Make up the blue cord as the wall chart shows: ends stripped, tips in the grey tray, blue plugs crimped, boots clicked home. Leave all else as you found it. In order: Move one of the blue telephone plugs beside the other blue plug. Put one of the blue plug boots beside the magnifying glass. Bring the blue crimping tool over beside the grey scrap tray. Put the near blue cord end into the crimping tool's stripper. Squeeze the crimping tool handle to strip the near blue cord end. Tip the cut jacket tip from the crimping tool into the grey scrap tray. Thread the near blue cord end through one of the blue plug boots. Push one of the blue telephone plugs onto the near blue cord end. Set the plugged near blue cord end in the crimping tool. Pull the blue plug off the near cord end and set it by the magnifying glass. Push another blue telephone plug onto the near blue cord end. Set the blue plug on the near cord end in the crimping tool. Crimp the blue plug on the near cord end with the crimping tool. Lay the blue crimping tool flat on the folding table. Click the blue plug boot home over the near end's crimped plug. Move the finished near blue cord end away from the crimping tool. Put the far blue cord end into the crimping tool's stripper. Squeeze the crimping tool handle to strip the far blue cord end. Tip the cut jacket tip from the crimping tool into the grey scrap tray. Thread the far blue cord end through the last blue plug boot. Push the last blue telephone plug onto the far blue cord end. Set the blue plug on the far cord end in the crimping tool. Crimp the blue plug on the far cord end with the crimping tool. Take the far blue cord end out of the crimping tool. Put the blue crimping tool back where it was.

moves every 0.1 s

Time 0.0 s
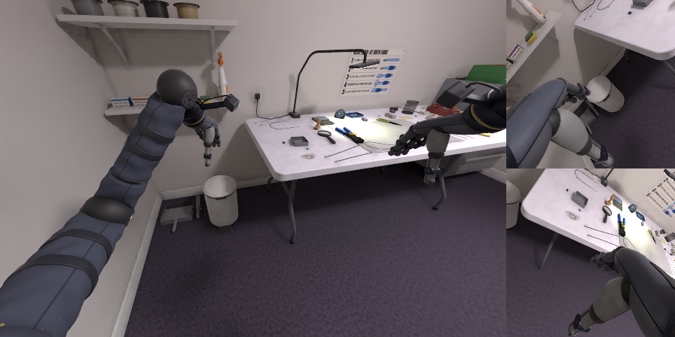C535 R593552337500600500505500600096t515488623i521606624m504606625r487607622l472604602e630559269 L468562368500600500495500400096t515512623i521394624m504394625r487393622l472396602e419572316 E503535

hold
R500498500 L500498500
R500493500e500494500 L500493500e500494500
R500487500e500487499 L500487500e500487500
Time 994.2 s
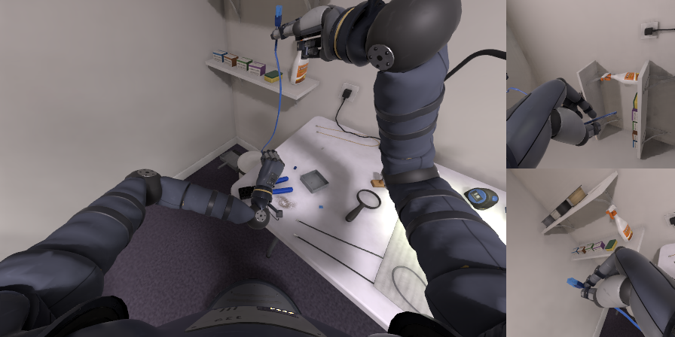C550 R513518357417526550552500586000t515540625i518552626m506545563r490544556l478542550e585572311 L512606361477512596431568475000t515464624i516442625m507456574r490459565l478461559e431588314 E502550

L502501498
hold
hold
hold
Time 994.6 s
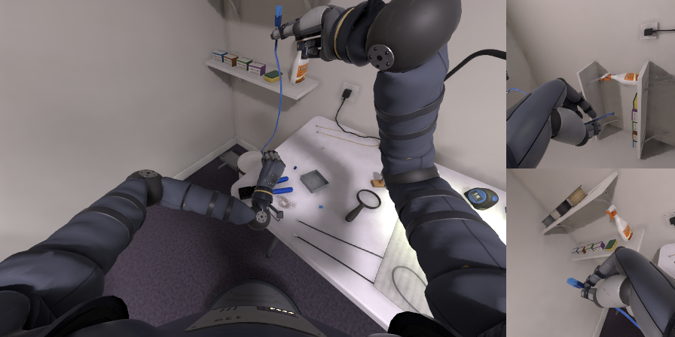C550 R513518357417526550552500586000t515540625i518552626m506545563r490544556l478542550e585572311 L513607361477512596431568475000t515465624i516442625m507456574r490459566l478461560e431589314 E502550

hold
hold
hold
Lt500495500i500504500
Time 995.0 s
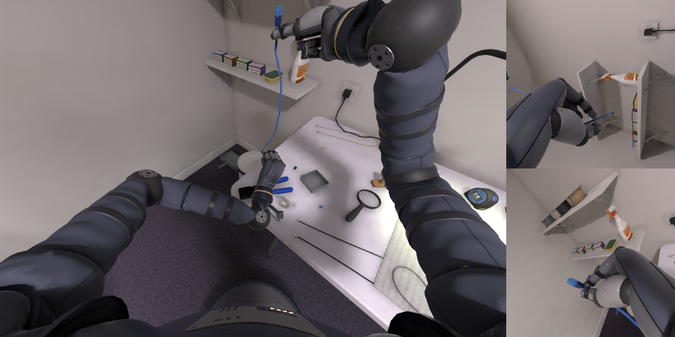C550 R513518357417526550552500586000t515540625i518552626m506545563r490544556l478542550e585572311 L513607361477512596431568475000t515465624i516442625m507456574r490459566l478461560e431589314 E502550

hold
Lt500495500i500505500
hold
Lt501497498i501505498m500500499r500500499l501500499
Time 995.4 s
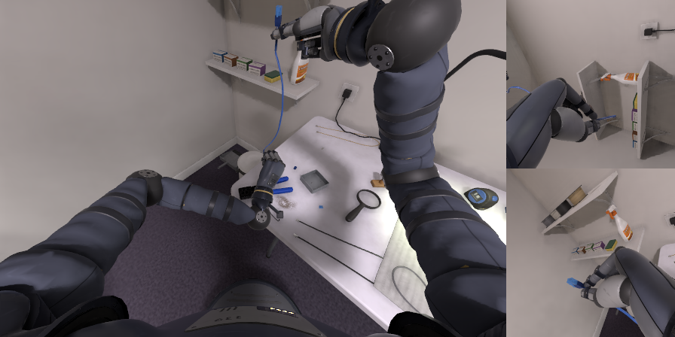C550 R513518357417526550552500586000t515540625i518552626m506545563r490544556l478542550e585572311 L513607361477512596431568475000t515461625i516446626m507456574r490459566l478461560e431588314 E502550

Lt501496498m500500497r500500497l501499498
Lt501494498i501505498l501500497
Rt504514496 Lm500500497r500500497
Lm500500497l500500498
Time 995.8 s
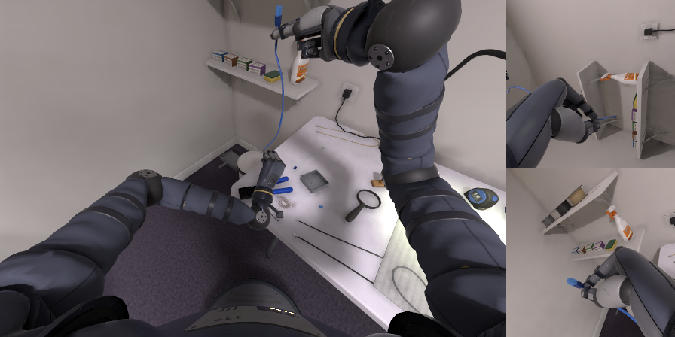C550 R513518357417526550552500586000t515540625i518552626m506545563r490544556l478542550e585572311 L513607361477512596431568475000t515460624i516446625m507456571r490459563l479461557e431588314 E502550

Lr500499498
hold
hold
Lt501491497i501510497m500500499r499500499l500499499
Lt501489497i502511497m500500497r499500497l500499498
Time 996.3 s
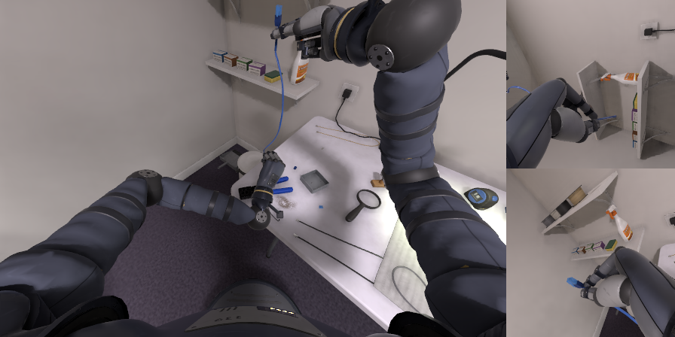C550 R513518357417526550552500586000t515540626i518552626m506545563r490544556l478542550e585572311 L513607361477512596431568475000t515460624i516447626m507456568r490459561l479460555e431588314 E502550

Li502511496
Lm500500497r500499497l500499498
Ll500499498
Lt502489496m500499498r500499498l500499498
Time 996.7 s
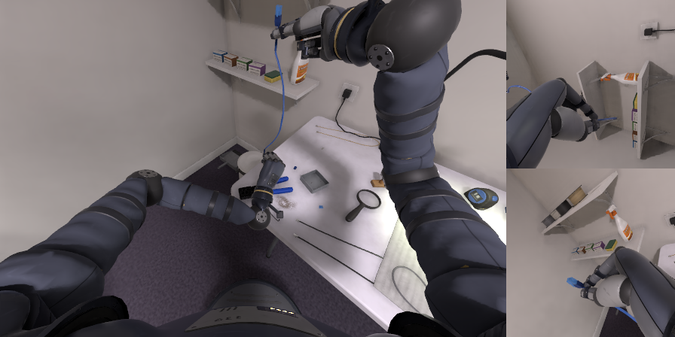C550 R513518357417526550552500586000t515540626i518552626m506545563r490544556l478542550e585572311 L513607361477512596431568475000t514460624i517447626m507456564r490458557l478459552e431588314 E502550

R501502499500500499500
R504513498503498494500 L499496499499505505500
R507525497506495489500 L498491499497509511500
R508531495508494487500 L498489499496511514500
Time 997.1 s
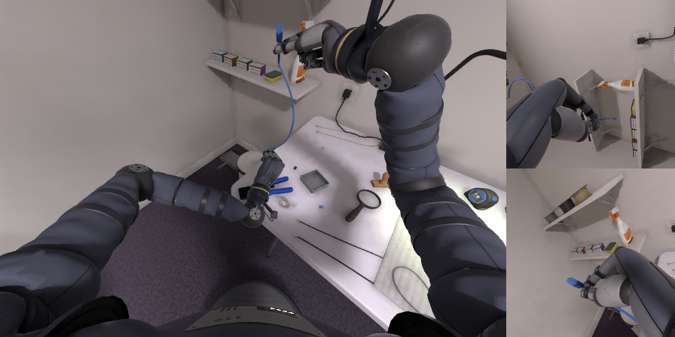C550 R515526356418532548547489588000t515540626i518552626m506545563r490544556l478542550e590576308 L513604360484513598422559479000t514459624i517447626m507455564r490457556l478458551e427584315 E502550

R507531493508493487500 L498489498497512514500
R505531492508493487500e526517477 L497490498497512513500e478468505
R503531491507493487500e526515476 L497490498496512513500
R503531490507493487500e523512476 L497490497496512513500
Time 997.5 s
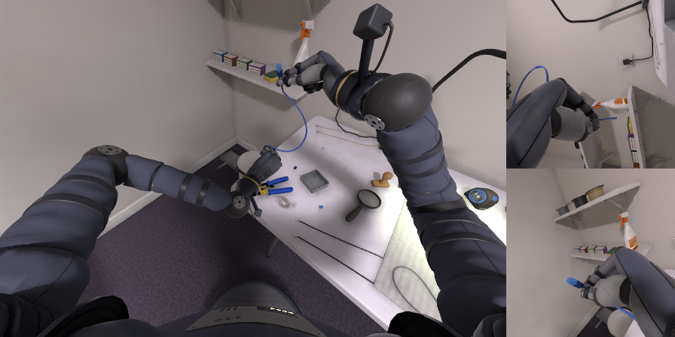C550 R517540353421543544534471589000t515540626i518552626m506545563r490544556l478542550e601584298 L512600360499516599409541492000t514459624i517447626m507455564r490457556l478458551e417571317 E502550

R502531489507492487500e522511475 L497490496496512512500
R501531488507492488500e522509474 L497492494496512511500
R501530487507492488500e520507475 L497493493496513511500
R500530487506492488500e518505476 L496498492496513511500
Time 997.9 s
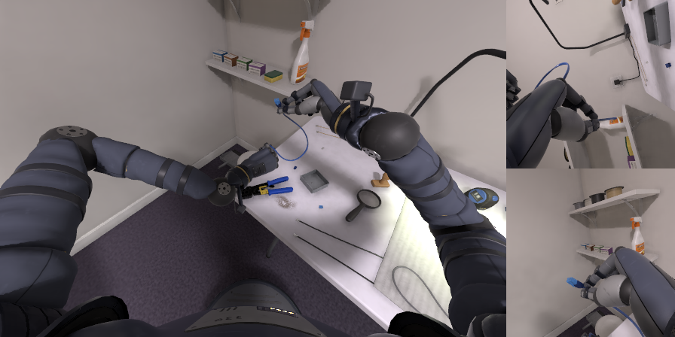C550 R518553347425553540516456588000t515540626i518552626m506545563r490544556l478542550e610588287 L511597357514522596403525508000t514459624i517447626m507455564r490457556l478458551e409557316 E502550

R499530486506491488500 L496501492496513510500
R499529486506491488500 L496504493496513510500
R499529485506491488500 L497505494496513509500
R498529485506491489500 L497506495496513509500
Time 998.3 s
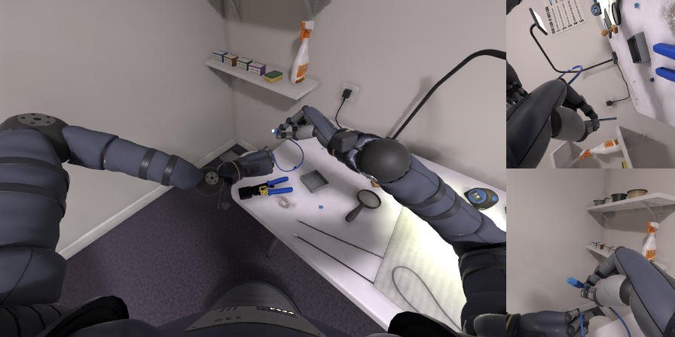C550 R518567341431563536496447585000t515540626i518552626m506545563r490544556l478542550e617589277 L510600353528531591404512526000t514459624i517447626m507455564r490457556l478458551e403549314 E502550

R497529485506490490500 L497507496496514509500
R497529484506490490500 L497508496496514508500
R497529484505490490500 L498508496496514507500
R497528484505490490500 L498508497496514506500
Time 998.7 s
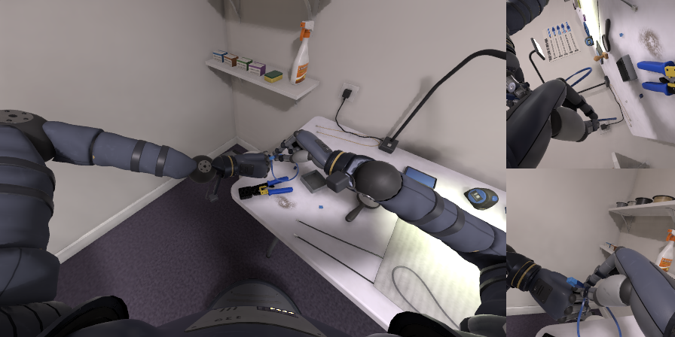C550 R516580334436570532475442578000t515540626i518552626m506545563r490544556l478542550e622588269 L510603351543540581411503545000t514459624i517447626m507455564r490457556l478458551e399546311 E502550

R497528483505490491500 L498508497496514506500
R496528483505489491500 L497508497496514506500
R495527482505489492500 L498508498496515505500
R495527482505489492500 L498509499496515504500
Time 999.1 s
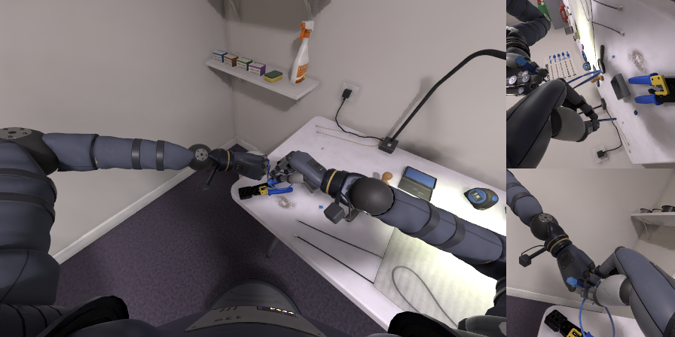C550 R515593326441576528456441567000t515540626i518552626m506545563r490544556l478542550e626586264 L509607350555548568423499564000t514459624i517447625m507455564r490457556l478458551e395553309 E502550

R495528482505489492500 L497510499496515504500e498529496
R495527482504488493500 L498509498496515503500
R496527482504488494500 L498509499496515503500t502491497m500500499
R496526481504489495500 L499509499496515502500i501508497
